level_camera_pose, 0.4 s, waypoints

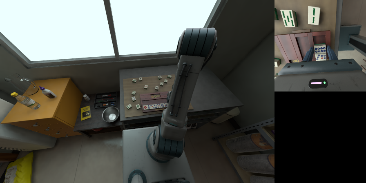R 278 697 393, 0 100 0, 13 0 -99, 46. Base. Camera 734, 0 79 61, 100 0 0
R569674348500600500513500401046 B500500500

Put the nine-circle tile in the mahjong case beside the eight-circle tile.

R571667351499600500515500401046
